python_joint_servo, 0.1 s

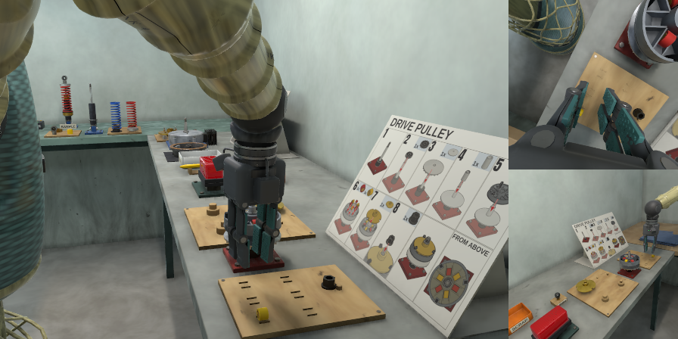R joints 170 70 4 139 -79 -67 -39, 455 -362 896, 0 8 -100, 100 -3 0, 29. Torso joints 561. Camera 122 -948 1186, 49 84 -23, 87 -50 0
arm.servo_j([2.961, 1.225, 0.073, 2.432, -1.372, -1.176, -0.678])
arm.gripper.move(0.029)
torso.move(0.561)

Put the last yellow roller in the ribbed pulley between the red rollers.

arm.servo_j([2.944, 1.373, 0.140, 2.433, -1.438, -1.326, -0.627])
